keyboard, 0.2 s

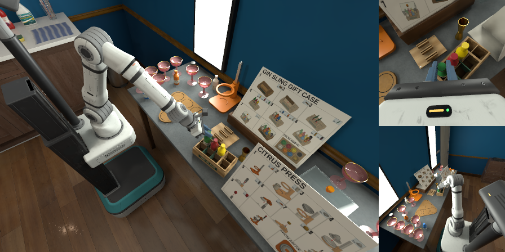R 98 720 519, 66 74 7, 10 0 -99, 20. Base. Camera 857, 0 79 62, 100 0 0

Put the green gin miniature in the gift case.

> d1 f5 x20
